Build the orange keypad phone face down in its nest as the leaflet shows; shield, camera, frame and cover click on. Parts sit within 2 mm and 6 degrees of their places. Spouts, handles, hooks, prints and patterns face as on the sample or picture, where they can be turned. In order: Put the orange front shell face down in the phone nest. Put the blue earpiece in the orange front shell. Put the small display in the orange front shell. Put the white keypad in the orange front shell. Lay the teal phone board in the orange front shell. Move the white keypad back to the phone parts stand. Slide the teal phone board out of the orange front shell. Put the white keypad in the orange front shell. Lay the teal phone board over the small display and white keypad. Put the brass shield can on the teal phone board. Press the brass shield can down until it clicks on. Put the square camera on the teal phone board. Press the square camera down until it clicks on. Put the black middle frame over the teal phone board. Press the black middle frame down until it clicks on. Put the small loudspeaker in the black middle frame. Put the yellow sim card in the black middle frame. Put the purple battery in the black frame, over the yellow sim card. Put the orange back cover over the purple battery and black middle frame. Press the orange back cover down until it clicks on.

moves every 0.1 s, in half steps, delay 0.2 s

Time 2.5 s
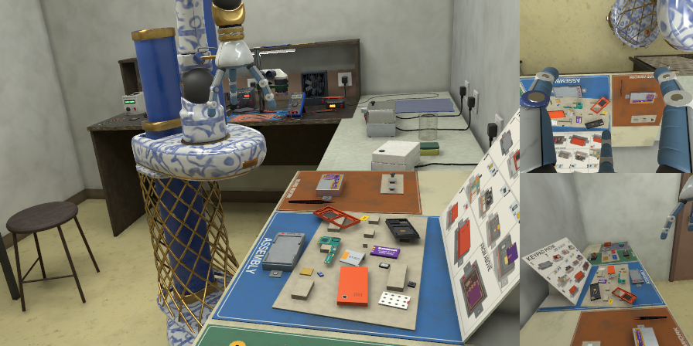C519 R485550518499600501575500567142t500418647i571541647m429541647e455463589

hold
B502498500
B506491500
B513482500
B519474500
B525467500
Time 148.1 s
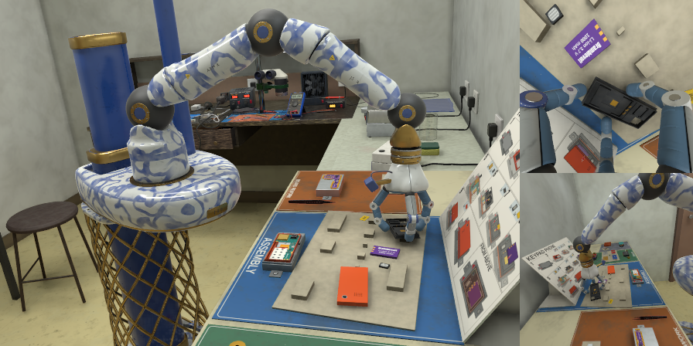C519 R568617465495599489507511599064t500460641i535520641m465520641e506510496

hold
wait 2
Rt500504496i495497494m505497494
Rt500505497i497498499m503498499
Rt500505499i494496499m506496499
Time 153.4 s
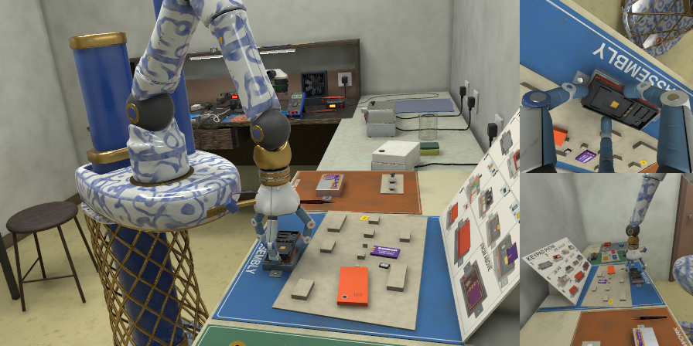C519 R502615453499600501528500596059t500462642i533518641m468518641e474480481

R500494500
R500488500t500499500
R500482500t500499499m500501500
R500482500i500501500m499501500e493490515
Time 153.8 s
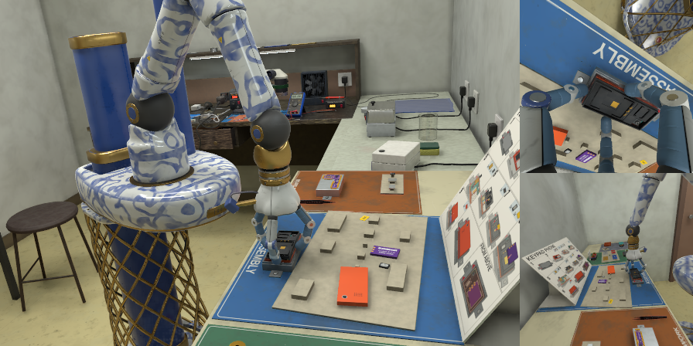C519 R502614453499600501528500596059t500462642i533518641m467518641e473480482

R499486502e497492512
R500492500e497496507
Re497498501
R500498500i501500500
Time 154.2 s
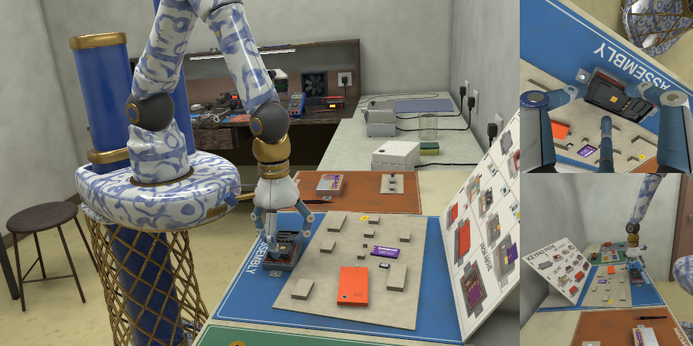C519 R502610453499600501528500596061t500461642i533519641m467519641e472478484

hold
hold
R499502502t500504495i496498493m504497493
R501504503t500511491i491495491m509495492
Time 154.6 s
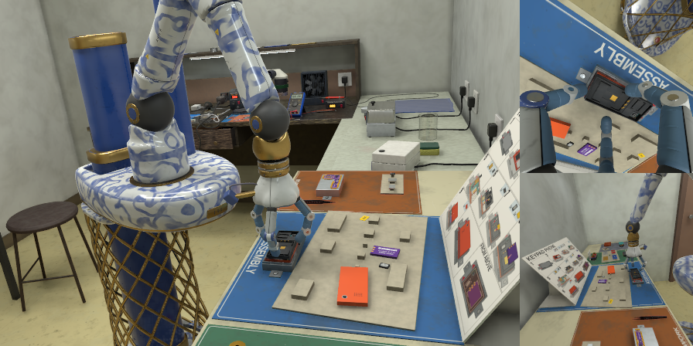C519 R502610453499600501528500596061t500461641i534519641m467519641e472478484

R502504505t500511492i490495493m510494493
R502506510500498500500i497498497m503498497
R501506512i497499499m502499499
R502506510t500501501m501499499
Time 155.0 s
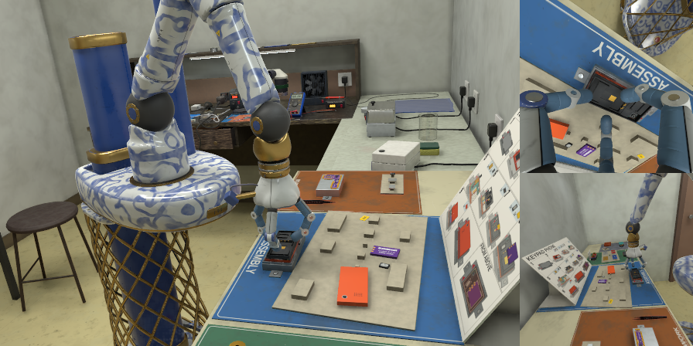C519 R502611454499600501528500596040t500472633i525514633m475514633e472478484

R502506505t500496504i492496496m508496496
R501504503t500492504i498499500m502499500
R501506503t500501498
R499508502t500505497
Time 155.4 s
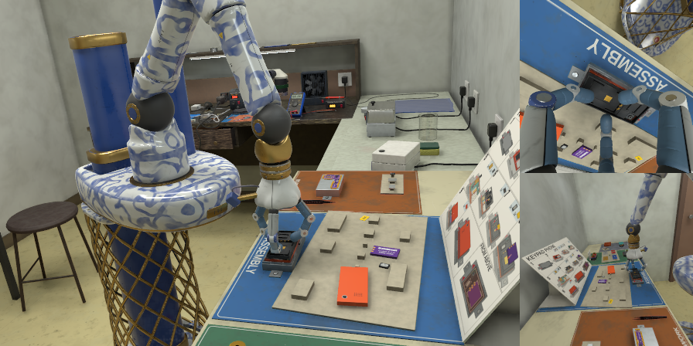C519 R503613456499600501527500596036t500469636i520512631m480512631e473479484

R500510500
R500510500
R500508500
R500512500
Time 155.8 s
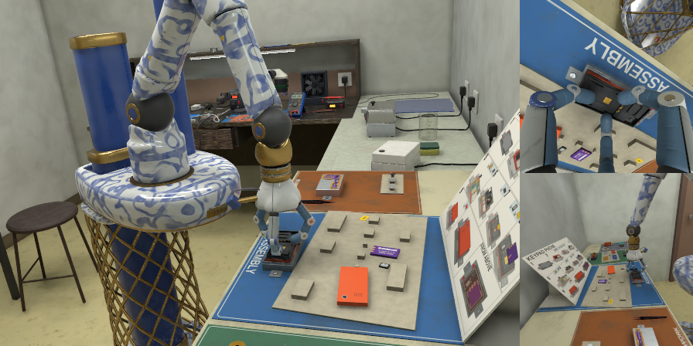C519 R503614456499600501527500596035t500474633i522513632m478512632e474480483

R501514498
R499516497i501501502m499501502
R498520499
R498522499i501501503m499501503
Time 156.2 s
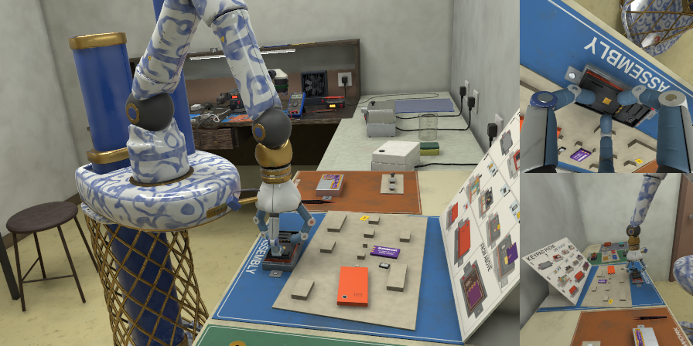C519 R503615456499600501527499596035t500474633i522513630m478512630e474480483

R500526500i501501504m499502504
R501526498t500499500i501501505m498502505
R501526498t500500499i502502504m498502504
Rt500502499i499500502m501500502
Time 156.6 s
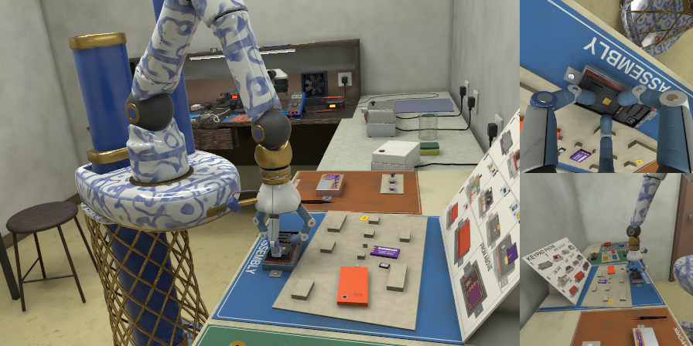C519 R503615456500600501527499596035t500475632i523512629m478512629e475480482

R499520497t500504498i496499500m504498500
R498510499t500506498i493497500m506497500
R498496499t500505498m506497500
R501480498498500499500t500496502i502501505m496502505
R500470500
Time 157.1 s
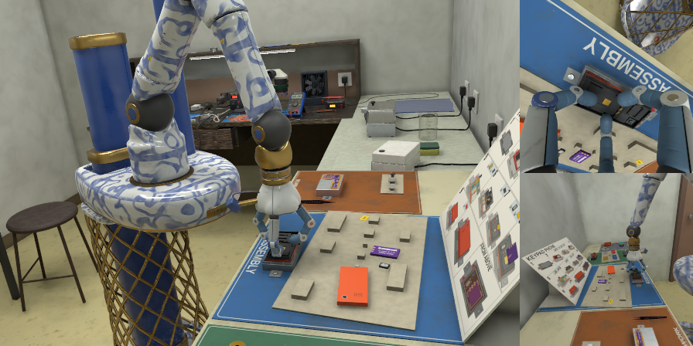C519 R503615456499600501527499596024t500480630i518510629m483510629e474480483

R499474502i505503503m495503503
R500486500
hold
hold
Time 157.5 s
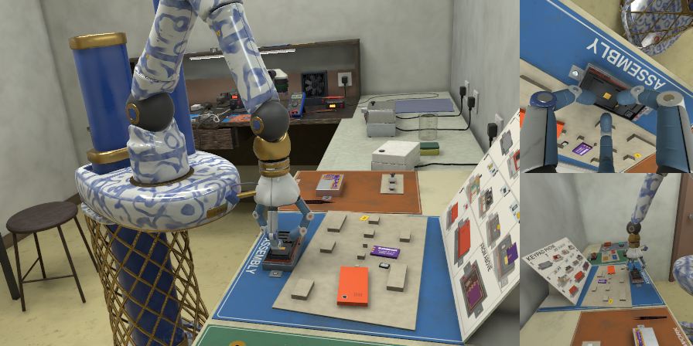C519 R503610456500600500527500596035t500475633i522513633m478513633e471477485

R500496500
R502492501
hold
hold
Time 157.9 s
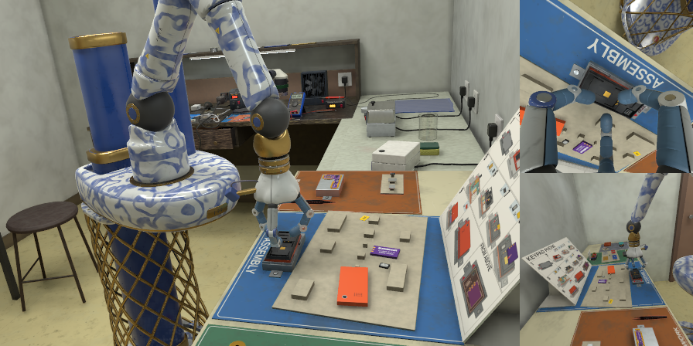C519 R503609456500600501527500596036t500474633i523513633m478513633e471477485

hold
R513492495503502499500t500495500i504502500m495503500
R528484491505504498500
R553486485506508496500
